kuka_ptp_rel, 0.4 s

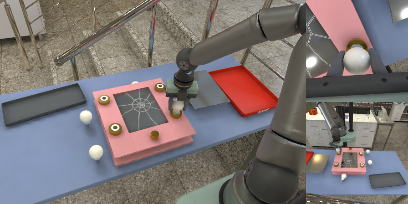R joints 47 32 60 125 -40 45 -117, 442 19 968, 0 0 -100, -40 -92 0, 46. Torso joints 560. Base. Camera -72 414 1626, 62 -34 -71, -41 -91 8

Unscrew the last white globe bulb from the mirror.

PTP_REL {A1 0.74, A2 0.59, A3 1.00, A4 0.03, A5 -0.91, A6 0.45, A7 -4.25}
GRIP(59.6)
